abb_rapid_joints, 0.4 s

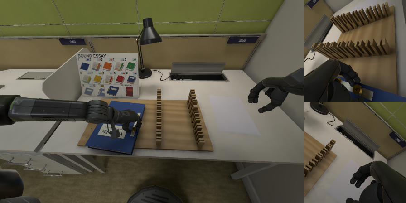R joints 70 60 -34 119 70 -96 35, 466 -280 265, 0 0 -100, 99 17 0, 30, tips 15 25 124, 24 69 125, 7 69 126, -10 40 66, -21 39 59. L joints 107 67 -123 131 56 -38 36, 390 188 64, -1 0 -100, -74 67 1, 27, tips 15 -26 124, 23 -68 126, 6 -68 125, -10 -41 66, -21 -40 58. Torso joints 223. Base. Head 13 40. Camera 129 19 561, 68 17 -72, 22 -98 -2
T_ROB_R: MoveAbsJ [70.0,60.1,-33.8,119.1,69.8,-95.9,35.2], vmax, fine, tool0;
T_ROB_R: g_MoveTo 29.6;
T_ROB_R: Set_thumb [14.8,24.6,124.2];
T_ROB_R: Set_index [23.8,69.2,125.5];
T_ROB_R: Set_middle [6.6,69.2,125.5];
T_ROB_R: Set_ring [-9.8,40.4,66.0];
T_ROB_R: Set_little [-21.5,38.9,59.5];
T_ROB_L: MoveAbsJ [107.5,66.8,-122.6,131.0,56.5,-37.9,36.1], vmax, fine, tool0;
T_ROB_L: g_MoveTo 26.8;
T_ROB_L: Set_thumb [14.7,-26.1,124.1];
T_ROB_L: Set_index [23.5,-67.9,125.6];
T_ROB_L: Set_middle [6.0,-67.9,125.2];
T_ROB_L: Set_ring [-9.9,-40.6,65.8];
T_ROB_L: Set_little [-21.4,-39.6,58.3];
Set_torso [222.6];
Set_base [0.0,0.0,0.0];
Set_head [12.7,39.7];

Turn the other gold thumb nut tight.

T_ROB_R: g_MoveTo 29.7;
T_ROB_R: Set_thumb [14.9,24.9,124.2];
T_ROB_R: Set_index [23.8,68.7,125.4];
T_ROB_R: Set_middle [6.6,68.4,125.5];
T_ROB_R: Set_ring [-9.8,40.4,66.1];
T_ROB_R: Set_little [-21.3,38.9,59.5];
T_ROB_L: MoveAbsJ [96.4,58.9,-112.2,138.4,34.8,-71.5,89.5], vmax, fine, tool0;
T_ROB_L: g_MoveTo 27.0;
T_ROB_L: Set_thumb [14.8,-26.5,124.2];
T_ROB_L: Set_index [23.4,-67.5,125.6];
T_ROB_L: Set_middle [6.0,-68.0,125.1];
T_ROB_L: Set_ring [-9.9,-40.7,65.9];
T_ROB_L: Set_little [-21.1,-39.1,59.2];
Set_head [12.8,39.8];
